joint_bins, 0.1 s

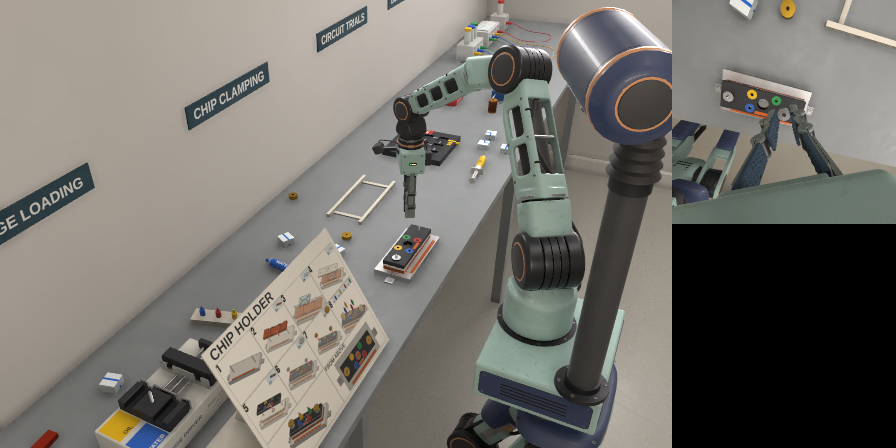R joints 59 36 28 94 -19 56 -55, 438 -328 127, 0 0 -100, 50 -86 0, 20. Torso joints 389. Base. Camera -106 998 1011, 42 -73 -55, -88 -48 -4

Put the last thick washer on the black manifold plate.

128 128 128 128 128 128 128 30 128 126 122 128
